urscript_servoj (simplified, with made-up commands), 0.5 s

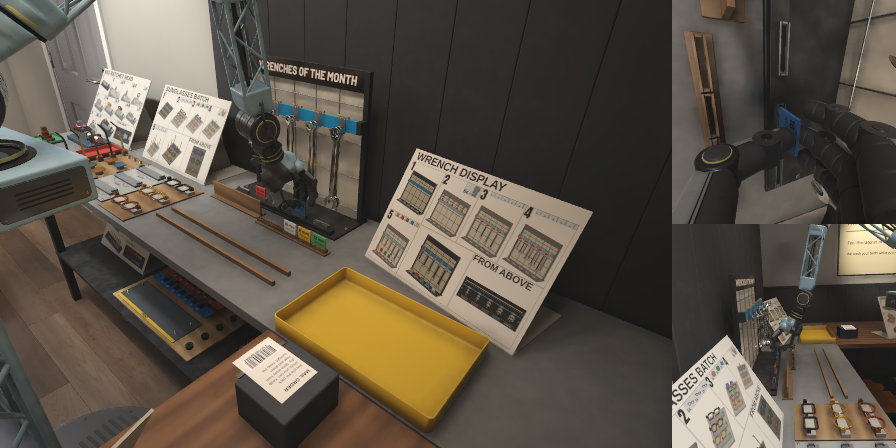R joints 25 46 8 124 -1 -15 -12, 672 -179 918, 44 -6 -90, 89 -13 44, 0, tips 0 0 169, 30 27 179, 0 21 180, -30 27 179. Torso joints 653. Camera -171 -827 1437, 75 46 -48, 53 -84 3
servoj([0.4385, 0.8041, 0.1365, 2.1560, -0.0124, -0.2642, -0.2101])
rq_move(255)
set_thumb([0.000, 0.000, 0.169])
set_index([0.030, 0.027, 0.179])
set_middle([0.000, 0.021, 0.180])
set_ring([-0.030, 0.027, 0.179])
set_torso([0.653])

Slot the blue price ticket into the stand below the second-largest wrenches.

servoj([0.4516, 0.8241, 0.1464, 2.1534, -0.0276, -0.2855, -0.2124])
rq_move(254)
set_thumb([0.000, 0.001, 0.168])
set_middle([0.000, 0.017, 0.179])
